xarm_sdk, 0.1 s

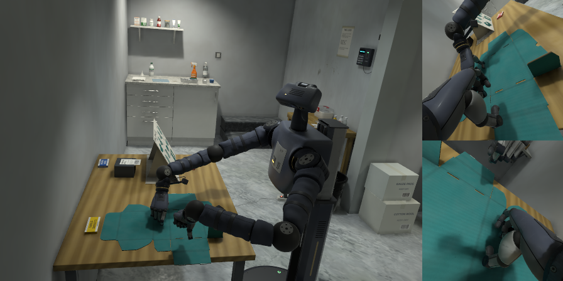R 632 30 7, 0 2 -100, 14 99 2, 28, tips 16 17 107, 16 76 107, 6 43 75, -10 40 66, -21 39 60. L 540 199 74, 2 -13 -99, -20 97 -13, 28, tips 16 -17 106, 16 -76 107, 6 -43 75, -10 -40 66, -21 -39 60. Base. Camera 654 1284 861, -16 -93 -34, -99 14 8
right.set_servo_cartesian([632.0, 30.0, 6.7, 179.1, -0.3, 172.1])
right.set_gripper_position(246)
right.move_thumb(16.4, 16.9, 106.6)
right.move_index(16.2, 76.2, 107.3)
right.move_middle(6.0, 43.2, 74.7)
right.move_ring(-10.0, 40.1, 66.1)
right.move_little(-21.1, 39.0, 59.8)
left.set_servo_cartesian([539.6, 199.1, 73.8, -172.6, -0.1, -168.1])
left.set_gripper_position(247)
left.move_thumb(16.0, -17.0, 106.5)
left.move_index(16.1, -76.4, 107.4)
left.move_middle(6.0, -43.4, 74.6)
left.move_ring(-10.1, -40.1, 65.8)
left.move_little(-21.5, -38.6, 60.0)
base.move(0.0, 0.0, 0.0)

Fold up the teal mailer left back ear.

right.set_servo_cartesian([638.0, 28.9, -7.5, 179.2, 0.1, 171.9])
right.set_gripper_position(249)
right.move_thumb(16.5, 17.0, 106.5)
right.move_index(15.9, 76.4, 107.7)
right.move_middle(6.0, 43.2, 74.6)
right.move_ring(-10.7, 39.7, 66.5)
right.move_little(-20.8, 39.1, 59.8)
left.set_servo_cartesian([590.5, 209.1, 55.6, -172.8, 0.2, -168.0])
left.set_gripper_position(242)
left.move_thumb(16.0, -16.7, 106.3)
left.move_index(16.1, -76.4, 107.2)
left.move_middle(5.8, -43.4, 75.4)
left.move_ring(-10.2, -40.2, 65.7)
left.move_little(-21.4, -39.1, 60.0)
base.move(-0.1, 0.0, 0.0)
